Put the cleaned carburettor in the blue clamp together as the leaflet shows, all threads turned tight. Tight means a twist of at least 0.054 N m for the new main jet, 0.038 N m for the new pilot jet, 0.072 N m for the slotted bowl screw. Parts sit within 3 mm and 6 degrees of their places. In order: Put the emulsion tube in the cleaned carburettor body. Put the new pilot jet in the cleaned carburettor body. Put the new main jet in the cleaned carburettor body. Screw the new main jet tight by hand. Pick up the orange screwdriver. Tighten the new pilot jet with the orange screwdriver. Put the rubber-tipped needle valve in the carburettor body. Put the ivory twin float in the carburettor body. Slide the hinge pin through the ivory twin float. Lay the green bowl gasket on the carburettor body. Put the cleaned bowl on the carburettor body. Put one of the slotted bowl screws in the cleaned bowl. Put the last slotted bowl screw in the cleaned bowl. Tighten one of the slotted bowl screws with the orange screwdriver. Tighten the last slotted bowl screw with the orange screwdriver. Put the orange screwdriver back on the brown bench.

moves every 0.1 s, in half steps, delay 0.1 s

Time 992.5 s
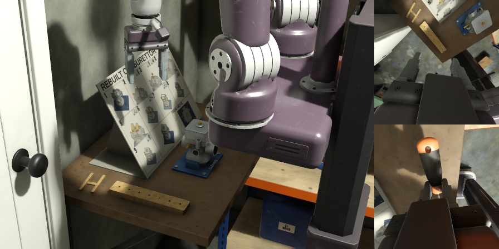C529 R557704623499600503593502465026e558578622 L476631543500600501595500531070e505525501

R519540510
R504526500
R500516496502500499500
R499508498
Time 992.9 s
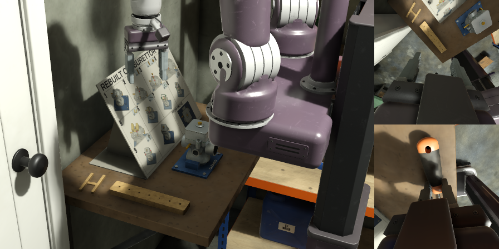C529 R560711624500600500591500459026e559584623 L477631543500600501595500531070e505525501

R499504498
hold
hold
hold
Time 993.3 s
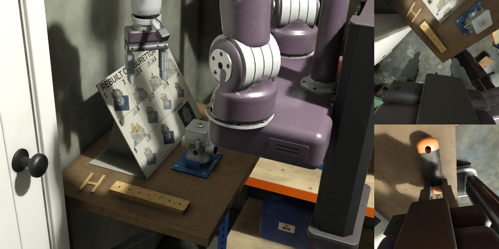C529 R560711624500600500591500459026e559585623 L477631542500600501595500531070e505525501

hold
hold
R502506499502500499524
hold
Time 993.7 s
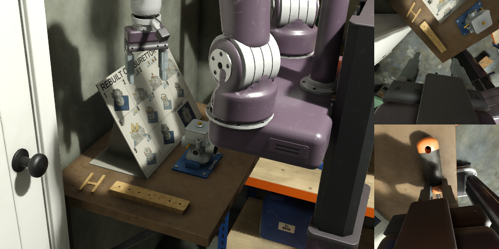C529 R560711624501600500591500459028e559585623 L477631543500600501595500531070e505525501

R499502498500500500500
hold
R501484497
R501462497
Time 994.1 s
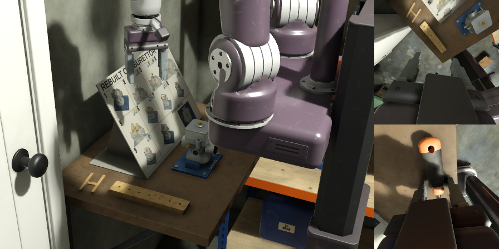C529 R560712624501600500591499459050e559586623 L477631543500600500595500531070e505525501

R501448497
R499446498
R500446500
R501446497
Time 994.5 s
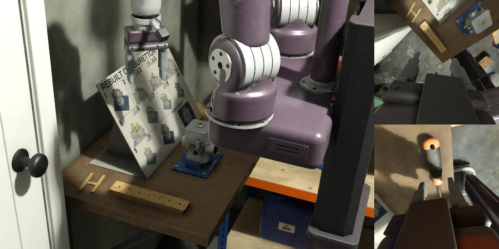C529 R560699624501600501591500459050e559573622 L477631543500600500595500531070e505525501

R501458497
R501480497
hold
hold
